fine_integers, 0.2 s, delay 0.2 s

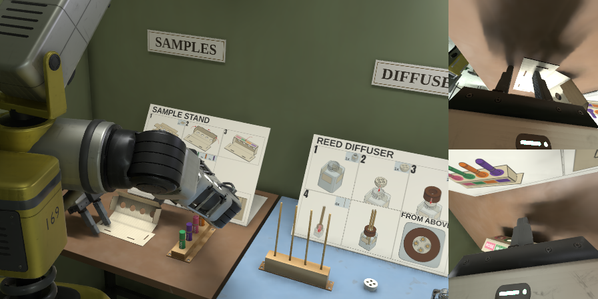R 542 -90 28, 14 45 -88, -26 -84 -47, 0. L 428 40 17, -14 -49 -86, 96 -29 1, 40. Base. Camera -652 -402 782, 91 8 -41, 11 -99 5
54241,-8963,2795,-26251,3968,-1024,0,42826,4042,1686,22193,16361,-5996,4046,0,0,0

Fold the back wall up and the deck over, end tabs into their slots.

54286,-8975,2755,-26257,3970,-1022,17,44120,4962,4671,23670,17071,-4031,4042,10,3,3
